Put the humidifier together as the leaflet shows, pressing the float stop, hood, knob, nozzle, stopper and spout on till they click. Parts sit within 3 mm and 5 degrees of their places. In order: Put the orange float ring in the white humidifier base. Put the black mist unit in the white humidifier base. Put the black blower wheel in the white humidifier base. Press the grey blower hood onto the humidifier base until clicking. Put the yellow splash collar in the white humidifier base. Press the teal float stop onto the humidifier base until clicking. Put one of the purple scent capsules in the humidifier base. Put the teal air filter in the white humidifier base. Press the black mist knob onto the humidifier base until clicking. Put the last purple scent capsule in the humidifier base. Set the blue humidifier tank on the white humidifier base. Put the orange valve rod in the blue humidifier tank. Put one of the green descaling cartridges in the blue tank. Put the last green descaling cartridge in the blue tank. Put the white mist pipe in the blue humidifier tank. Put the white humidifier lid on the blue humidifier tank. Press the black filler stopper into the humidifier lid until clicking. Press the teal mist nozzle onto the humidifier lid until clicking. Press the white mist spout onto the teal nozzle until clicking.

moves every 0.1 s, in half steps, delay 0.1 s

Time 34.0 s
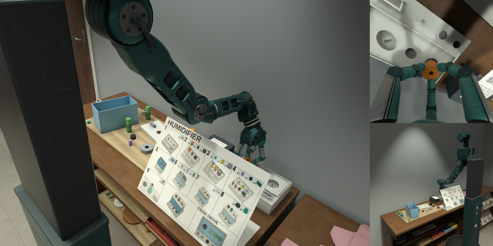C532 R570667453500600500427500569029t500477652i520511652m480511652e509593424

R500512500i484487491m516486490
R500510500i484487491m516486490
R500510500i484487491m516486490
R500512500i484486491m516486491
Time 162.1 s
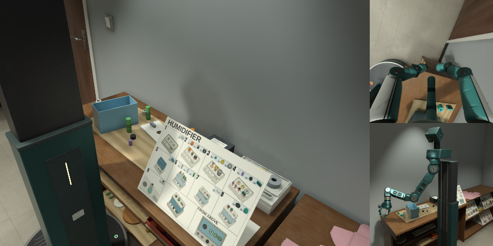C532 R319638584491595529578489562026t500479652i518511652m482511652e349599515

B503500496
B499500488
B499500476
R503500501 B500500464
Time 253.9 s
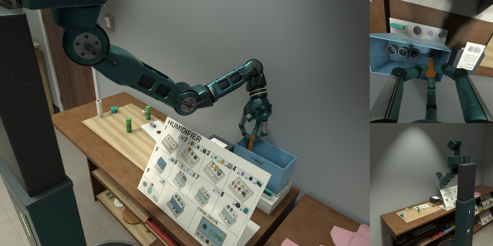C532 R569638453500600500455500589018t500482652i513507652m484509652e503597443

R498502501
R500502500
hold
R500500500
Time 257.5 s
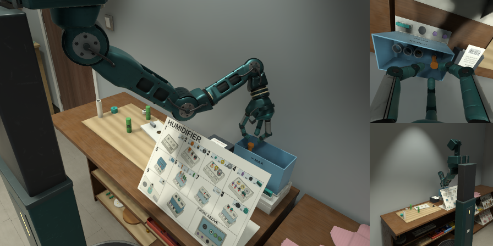C532 R570630445504600509446494584034t500475652i522513653m478513653e502602434

R448470424525460496500
R427490453518462496500
R414510497509464495500
R410524535501468494500
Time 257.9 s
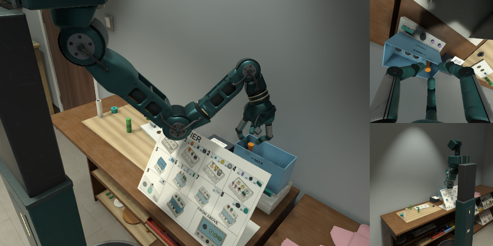C532 R558625432502597526424484563034t500475652i522513653m478513653e494613423

R413532564495472491500
R422532579493480485500
R429530584494486482500
R433526586495490484500
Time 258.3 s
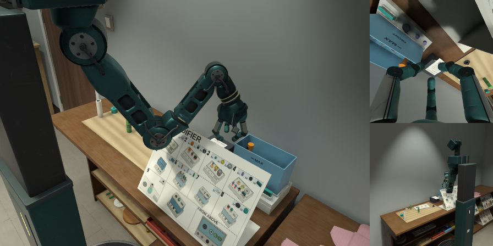C532 R540631446506597523413494549034t500475652i522513653m478513653e475623428

R435526589495492484500
R438526592493496485500
R442528594493502488500
R449532596495508491500
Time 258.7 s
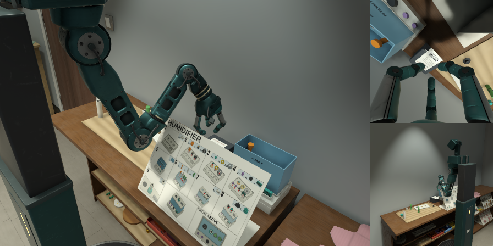C532 R526636465517597518411507545034t500475652i522513653m478513653e461627434

R458538599499516498500
R468542599502522506500
R477550597507530512500
R485560594510538515500
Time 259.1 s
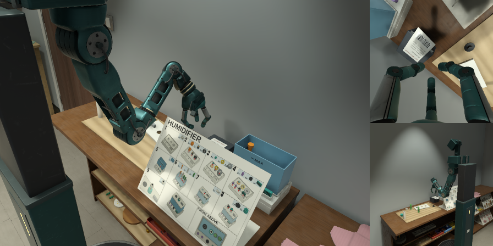C532 R518645486520597515418508556034t500475652i522513653m478513653e460625444

R488564591511542517500
R486566590511544517500
R479564590511544517500
R472560588511546517500
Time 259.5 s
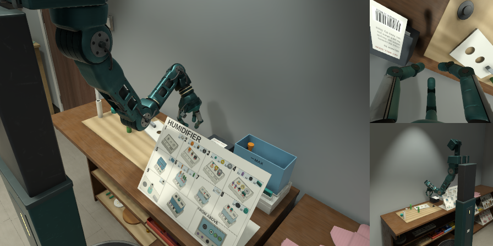C532 R515659506513598517439495579034t500475652i522513653m478513653e464617457

R467552582512548516500
R466542570512552516500
R466528557511554514500
R469514548510556513500
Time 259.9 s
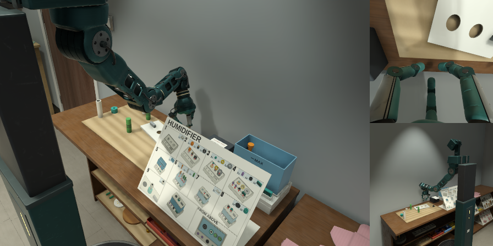C532 R507670524509597521478481596034t500475652i522513653m478513653e468606470

R467504542509556511500
R466498537506556511500
R465496533506556511500
R465494530507556512500
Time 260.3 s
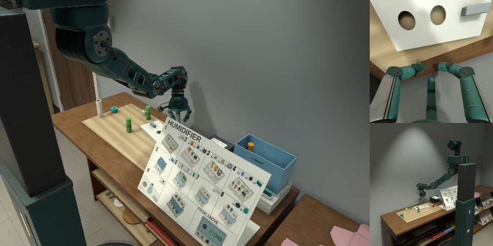C532 R500671531510597522515477596034t500475652i522513653m478513653e469597478

R464494526507556512500
R466490524504556512500
R468490520503556513500
R468488518503556513500
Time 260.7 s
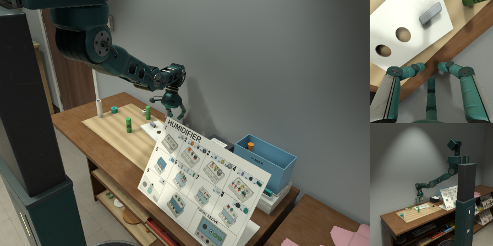C532 R492669537511597521555476580034t500475652i522513653m478513653e469593481

R464488513503554513500
R462486507502554516500
R460484501501556514500
R458482495498556514500
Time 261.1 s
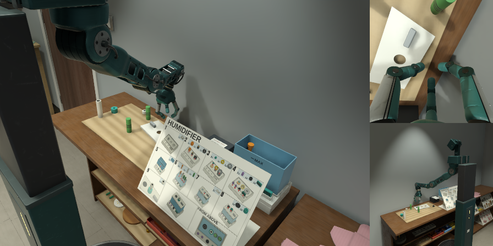C532 R485666540509598518585483550034t500475652i522513653m478513653e467599477

R454480487500554513500
R451478480500556513500
R446478474499556511500
R441478473496556511500
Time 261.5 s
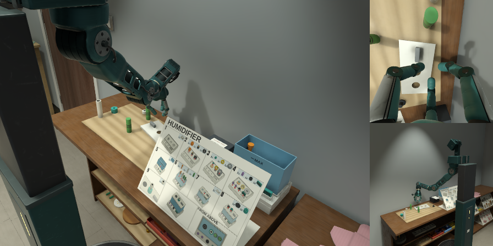C532 R474661537507599514599491512034t500475652i522513653m478513653e462610468

R435480472493556511500
R431484473493556511500
R422488472492556509500
R412494472492556509500
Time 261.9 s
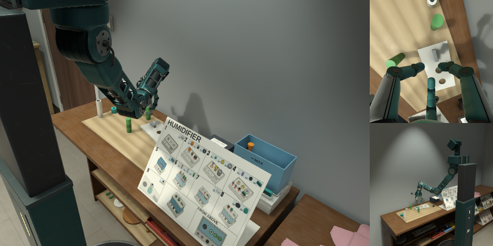C532 R460657531504600507596498471034t500475652i522513653m478513653e453618460

R409502478492554506500
R415512483492546506500
R441520490497532505500
R472526497498518504500
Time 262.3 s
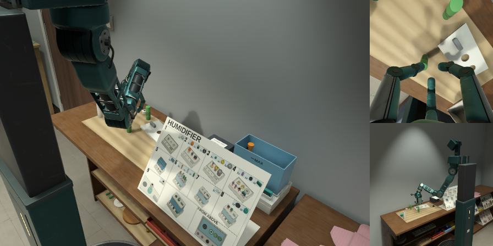C532 R441658526501600501579500439034t500475652i522513653m478513653e445623453

R492520499498508501500
R500510500
hold
R500500500
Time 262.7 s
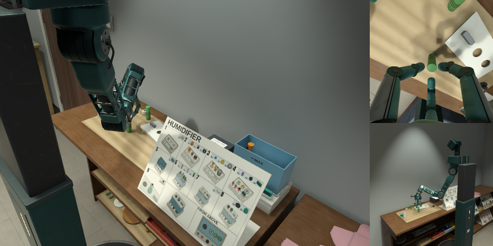C532 R439662526500600500576500434034t500475652i522513653m478513653e445624452

hold
hold
hold
R500508497
R501516494
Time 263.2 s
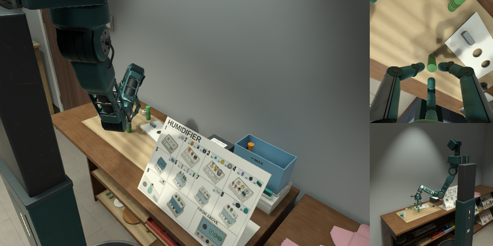C532 R439662526500600500576500435034t500475652i522513653m478513653e444624451

R500518497
R500518500
R500516500
R502510499
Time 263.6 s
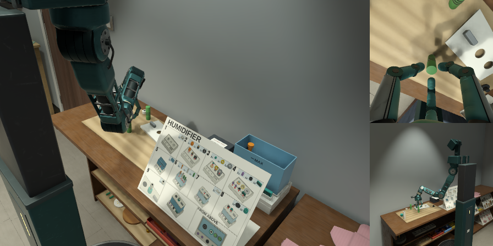C532 R439666525500600500576500435034t500475652i522513653m478513653e444624450

R500506500
R500502500
hold
hold
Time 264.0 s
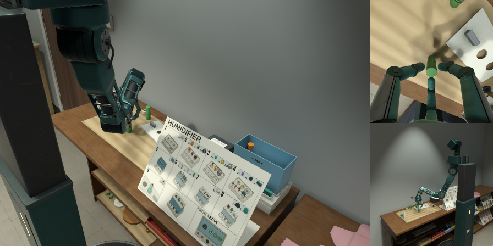C532 R439667525500600500576500435034t500475652i522513653m478513653e444624450

Rt500505500i496497500m505497500
hold
Rt500505500i496497500m505497500
Rt500505500i495497500m505497500
Rt500505500m505497500
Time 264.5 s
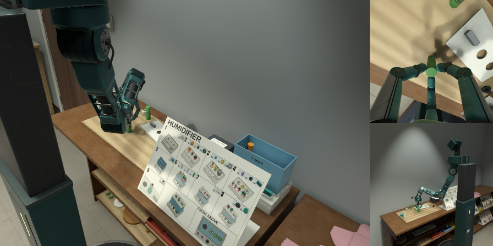C532 R439667525500600500576500435024t500480653i518510653m483510653e444624450

Rt500501499i498499499m502499499
Rt500506496i492495495m508495495
Rt500512494i484491491m515491491
Rt500516492i481489488m519489488
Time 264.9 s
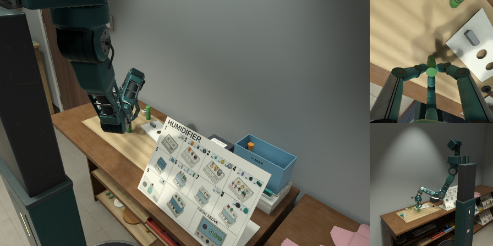C532 R439667525500600500576500435020t500481652i516509652m485509652e444624450

Rt500515493i481489489
Rm518490489
hold
hold
R502480499
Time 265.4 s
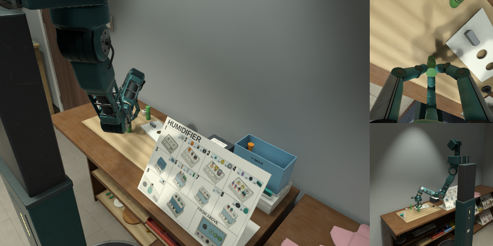C532 R439667525500600500576500435019t500482652i516509652m485508652e444624450

R506456495500502500500
R522438483500506500500
R540434466500512500500
R560442450500518500500
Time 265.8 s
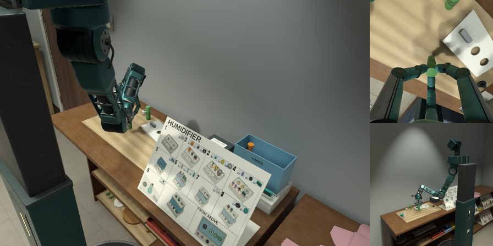C532 R442657523500600501574500432019t500482652i516509652m485508652e446624450

R575456441498524501500
R583466437498528501500
R586474435497530500500
R585478433499534498500
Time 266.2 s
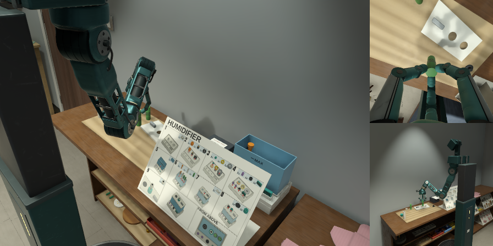C532 R458648510499600501560501420019t500482652i516509652m485508652e451627443

R585480433499536498500
R586480435499538498500
R586480435497540500500
R586480435497540500500
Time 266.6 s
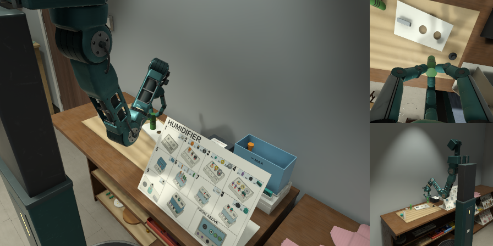C532 R477643496500600501536501407019t500482652i516509652m485508652e455628436

R586480435499542498500
R586480435499542498500
R587480436499542498500
R587480436499542498500
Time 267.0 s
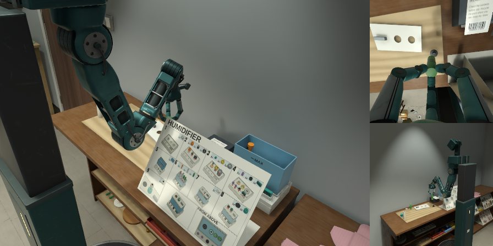C532 R495639482500600501507501400019t500482652i516509652m485508652e461627433

R586482435499542498500
R587480436499540498500
R587480436499538498500
R586478438499536498500
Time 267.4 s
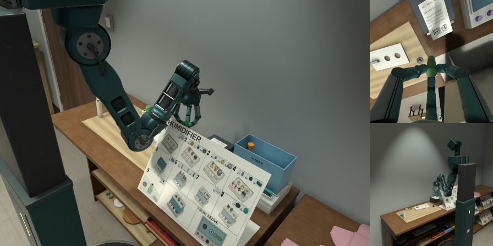C532 R513635468500600501476501403019t500482652i516509652m485508652e470625430

R585476436502534499500
R585472436502532499500
R585470436499530498500
R584470439499530498500
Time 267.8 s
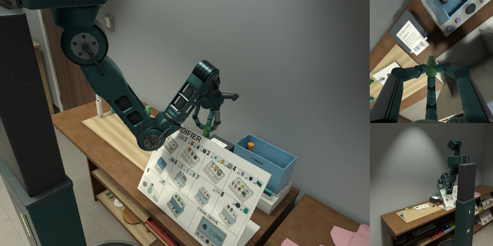C532 R532629455500600502453502412019t500482652i516509652m485508652e482620426

R584468442500528500500
R589468448500528500500
R594470454497528500500i482488489m517490490
R597476462497532500500i482488489
